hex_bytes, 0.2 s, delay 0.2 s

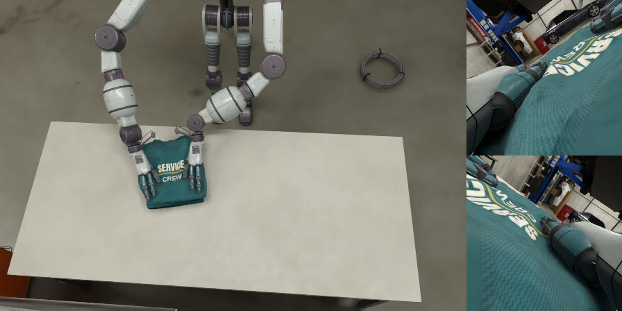R -465 1855 716, 10 93 -36, 25 -38 -89, 36, tips 72 128 92, 37 179 119, 6 190 126. L -237 1855 755, 3 92 -38, -7 38 92, 35, tips 71 -128 91, 37 -177 119, 6 -190 125. Base. Camera 2638, -3 91 42, 100 3 0

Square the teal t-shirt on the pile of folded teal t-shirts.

8037FC803800800800B4E8008008007FD7F080680080080080080B80E800800800B837E97FD7FE800800800800800800800800800
